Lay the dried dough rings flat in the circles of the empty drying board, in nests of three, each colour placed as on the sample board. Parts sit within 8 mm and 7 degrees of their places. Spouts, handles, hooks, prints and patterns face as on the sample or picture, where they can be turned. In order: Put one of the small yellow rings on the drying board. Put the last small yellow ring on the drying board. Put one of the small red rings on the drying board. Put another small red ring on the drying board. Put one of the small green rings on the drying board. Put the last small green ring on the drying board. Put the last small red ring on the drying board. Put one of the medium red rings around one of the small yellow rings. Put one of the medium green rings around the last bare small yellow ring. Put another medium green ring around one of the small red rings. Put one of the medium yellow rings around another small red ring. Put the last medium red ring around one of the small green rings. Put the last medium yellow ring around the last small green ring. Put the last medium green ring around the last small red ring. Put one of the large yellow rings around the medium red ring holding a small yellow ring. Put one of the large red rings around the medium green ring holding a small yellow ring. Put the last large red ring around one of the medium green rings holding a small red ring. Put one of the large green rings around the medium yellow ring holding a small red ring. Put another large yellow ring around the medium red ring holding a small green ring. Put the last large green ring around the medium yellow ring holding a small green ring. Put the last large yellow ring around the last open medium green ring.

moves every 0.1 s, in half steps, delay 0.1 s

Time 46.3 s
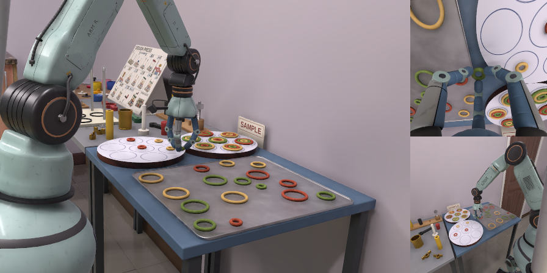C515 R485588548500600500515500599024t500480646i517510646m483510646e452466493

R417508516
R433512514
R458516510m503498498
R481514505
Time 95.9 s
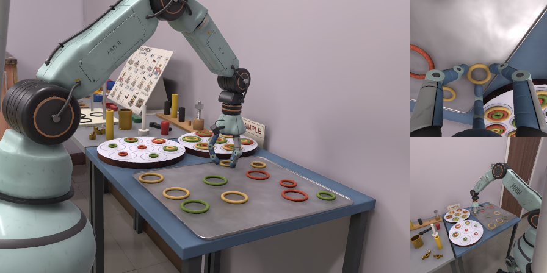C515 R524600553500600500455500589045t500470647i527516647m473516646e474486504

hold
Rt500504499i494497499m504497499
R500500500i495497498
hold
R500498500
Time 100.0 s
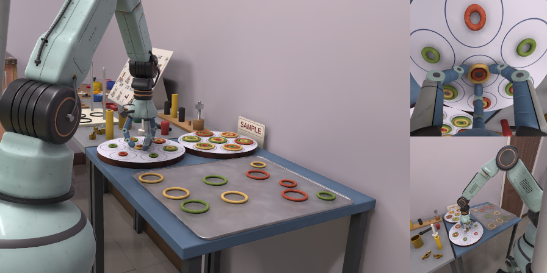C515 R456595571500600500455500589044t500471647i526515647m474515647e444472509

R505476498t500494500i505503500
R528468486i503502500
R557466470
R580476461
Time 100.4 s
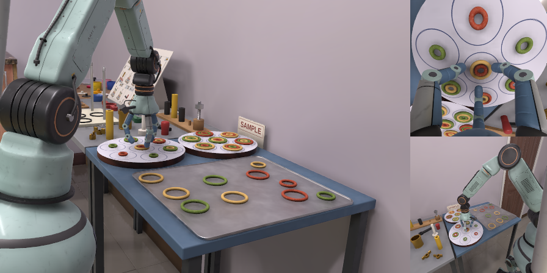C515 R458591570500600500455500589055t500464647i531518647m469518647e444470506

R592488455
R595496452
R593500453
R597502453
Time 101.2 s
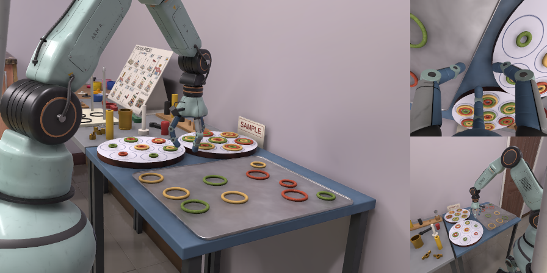C515 R497588550499600500455500589056t500464647i531518647m469518647e457470496

R597500453
R597500453
R594500454
R594500454
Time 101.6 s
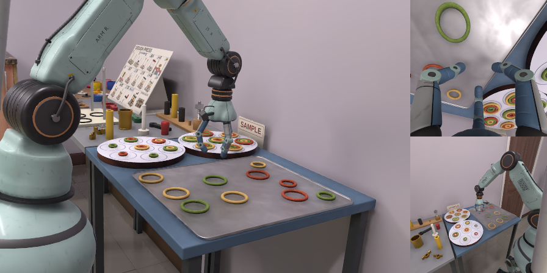C515 R518588540499600500455500589056t500464647i531518647m469518647e466473493

R594500454
R595500452
R594500454501500498500
R594504454
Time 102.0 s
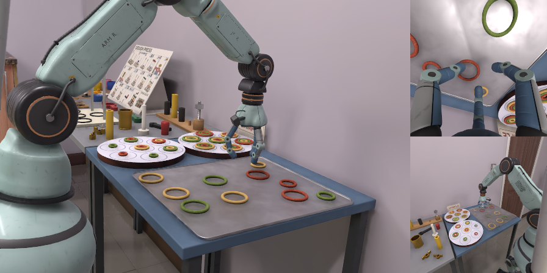C515 R536588531499600500455500589056t500464647i531518647m469518647e476479490

R592508455
R584520458
R570530465
R545534478
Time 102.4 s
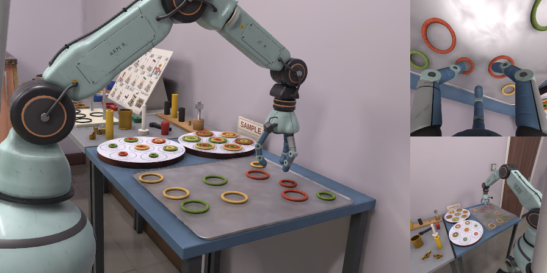C515 R559590519499600500455500589056t500464647i531518647m469518647e488488488

R519528491
R505516498
hold
hold
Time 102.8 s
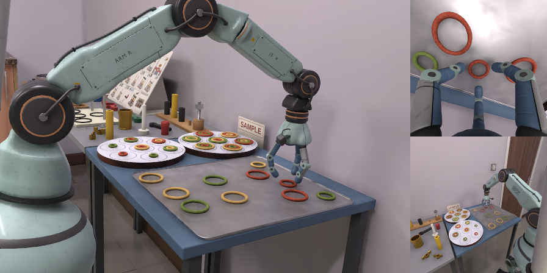C515 R565595516499600500455500589056t500464647i531518647m469518647e493494487

hold
R497510501
R498520499
R498522499
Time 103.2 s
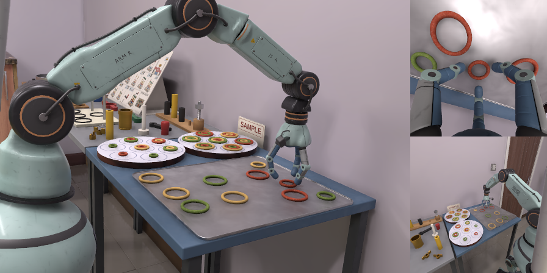C515 R565597516500600500455500589056t500464647i531518647m469518647e493494487

R500518500
R500510500
hold
R500502500
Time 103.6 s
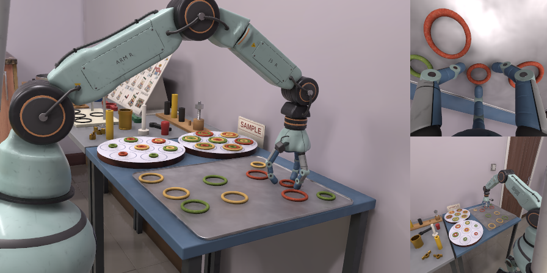C515 R565600516500600500455500589056t500464647i531518647m469518647e493496488

hold
Rt500506500i495497500m504497500
hold
Rt500506500m504497500
Rt500506500i495497500m505498500
Rt500506500i495497500m505498500
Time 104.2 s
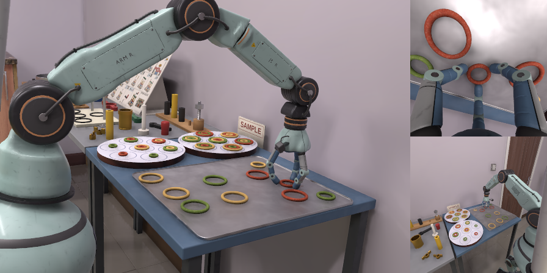C515 R565600516500600500455500589047t500469647i527516647m472516647e493496488

Rt500503499i497498499m503498499
R500502500t500503498i495497498m505497498
hold
R500500500i496498498m504498498
hold
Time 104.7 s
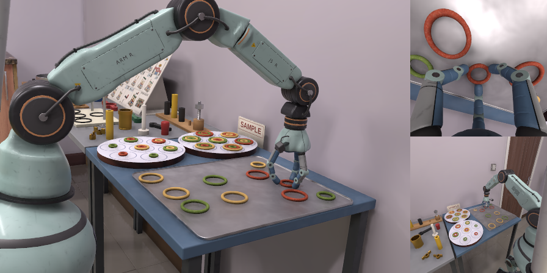C515 R565600516500600500455500589044t500470647i526515647m474515647e493496488

R500496500
R500484500
R497472503
R476454509
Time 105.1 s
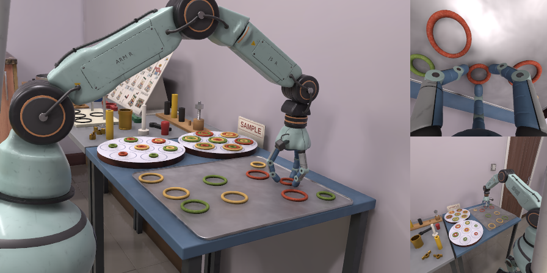C515 R565598516500600500455500589044t500471646i526515646m474515646e493495487

R451446518
R423454527
R404476534
R397490536
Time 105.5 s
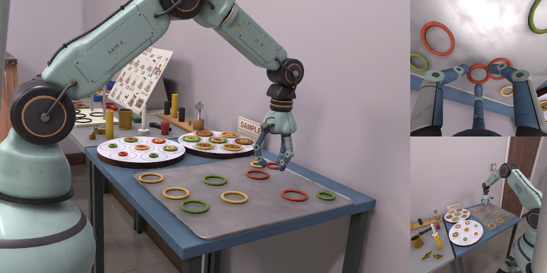C515 R552588521500600500455500589044t500471646i526515646m474515646e485485488

R396496538
R396500538
R397500536
R394500537
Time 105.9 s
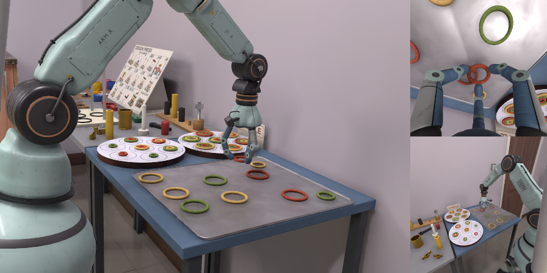C515 R530588529501600500455500589044t500471646i526515646m474515646e472475489

R394500537
R399500536
R397500536
R399500536
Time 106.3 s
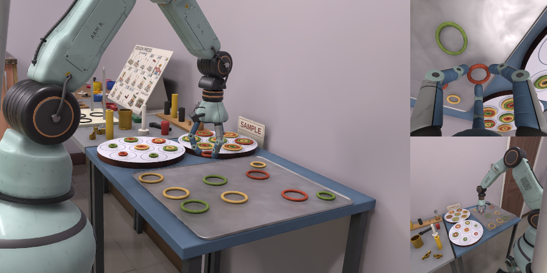C515 R507588537501600500455500589044t500471646i526515646m474515646e461468490

R396500538
R396500538
R397502536
R403504536499500502500
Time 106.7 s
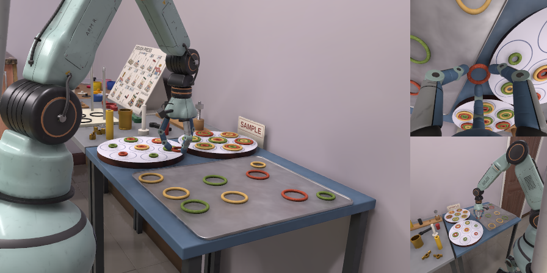C515 R485588545501600500455500589043t500471646i526515646m474515646e452465491

R414510532m503497499
R440514522
R467516512
R487510505
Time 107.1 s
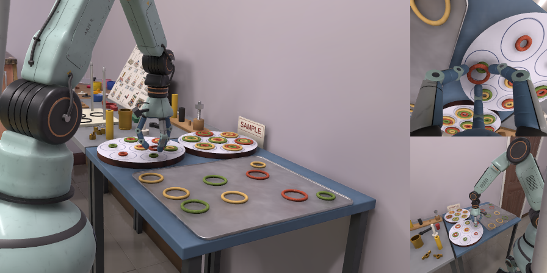C515 R469590551500600499455501589043t500471646i526515646m473515646e446464494

R497504501
hold
hold
R499508497
R497516497
